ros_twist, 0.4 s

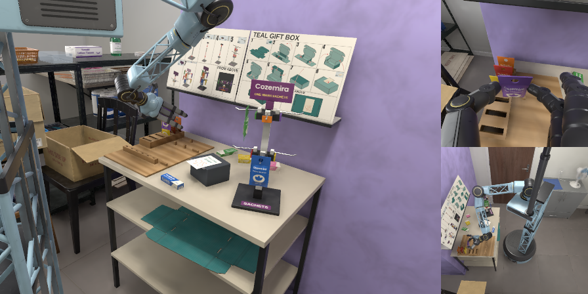R 423 630 151, 66 48 -58, 59 -81 0, 52, tips 0 -40 176, 30 98 175, 0 36 178, -30 102 174. Base. Camera 112 -693 552, 39 84 -37, 92 -39 7

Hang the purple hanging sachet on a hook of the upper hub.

twist: {linear: {x: 0.118, y: -0.185, z: 0.150}, angular: {x: 0.01, y: 0.00, z: 0.50}}
gripper: {position: 0.038}
thumb: {thumb_x: 0.000, thumb_y: 0.000, thumb_z: 0.000}
index: {index_x: 0.000, index_y: 0.000, index_z: 0.000}
middle: {middle_x: 0.000, middle_y: 0.000, middle_z: 0.000}
ring: {ring_x: 0.000, ring_y: 0.000, ring_z: 0.000}
cmd_vel: {linear: {x: 0.000, y: 0.000}, angular: {z: 0.000}}
